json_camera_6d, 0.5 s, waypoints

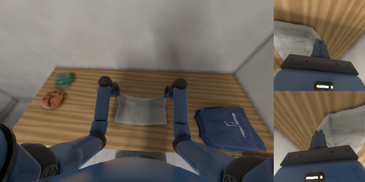R 221 37 840, -12 34 93, -20 91 -36, 3. L -148 23 851, 16 33 93, 3 -94 33, 4. Base. Head 3 54. Camera 1630, 0 -58 -81
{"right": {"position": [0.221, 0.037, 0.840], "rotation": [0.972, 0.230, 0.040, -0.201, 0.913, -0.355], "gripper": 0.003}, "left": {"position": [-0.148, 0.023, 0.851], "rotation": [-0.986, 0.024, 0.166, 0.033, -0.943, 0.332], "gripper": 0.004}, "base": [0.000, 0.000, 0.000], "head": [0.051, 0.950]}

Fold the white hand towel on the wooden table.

{"right": {"position": [0.221, 0.053, 0.820], "rotation": [0.989, 0.112, 0.100, -0.076, 0.947, -0.313], "gripper": 0.005}, "left": {"position": [-0.149, 0.037, 0.832], "rotation": [-0.987, 0.025, 0.160, 0.028, -0.948, 0.317], "gripper": 0.003}, "base": [0.000, 0.000, 0.000], "head": [0.050, 0.950]}
